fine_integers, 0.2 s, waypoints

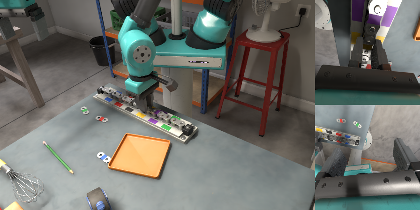R 623 -298 301, 0 0 -100, 0 -100 0, 94. L 564 -13 49, 1 0 -100, 90 -44 1, 19. Camera 1167 193 528, -77 -21 -61, -21 97 -7
62273,-29765,30052,31415,0,0,9400,56416,-1274,4914,26622,16583,43,1933

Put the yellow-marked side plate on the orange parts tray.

62275,-29765,30052,31415,0,0,9400,56414,-1275,5514,26619,16582,56,45
